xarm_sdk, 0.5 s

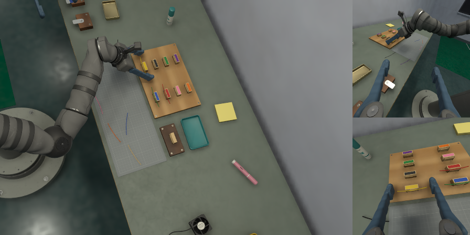R 695 -131 839, 68 -4 -73, -6 -100 0, 104. L 459 143 955, 23 -87 -44, -95 -29 7, 124. Camera 377 -705 1973, 28 26 -92, 90 -41 15
right.set_servo_cartesian([695.3, -130.8, 838.6, -180.0, -43.2, -3.6])
right.set_gripper_position(716)
left.set_servo_cartesian([459.4, 142.8, 955.4, 171.2, -63.6, -65.0])
left.set_gripper_position(850)

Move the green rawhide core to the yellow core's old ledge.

right.set_servo_cartesian([690.6, -192.8, 863.5, -179.9, -43.2, -3.6])
